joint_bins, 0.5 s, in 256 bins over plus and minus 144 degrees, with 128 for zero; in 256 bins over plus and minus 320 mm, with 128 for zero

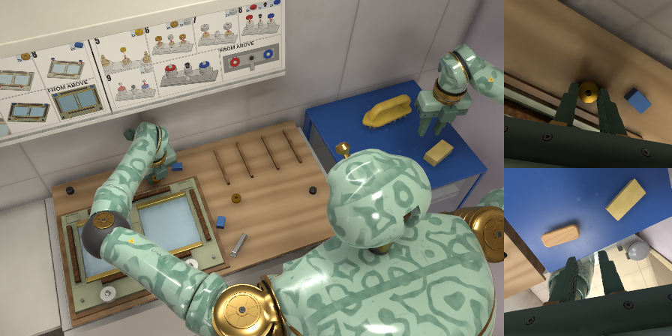R joints 132 76 -100 118 -121 130 11, 400 -366 1060, 0 0 -100, -25 -97 0, 28. L joints 99 42 -100 77 -122 85 28, 629 304 876, 20 5 -98, 26 -96 0, 27. Torso joints 266. Base. Camera -158 325 1938, 55 -21 -81, -35 -94 1

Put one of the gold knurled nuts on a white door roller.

128 128 128 128 128 128 128 66 130 129 128 131 128 130 128 1 128 128 128 128
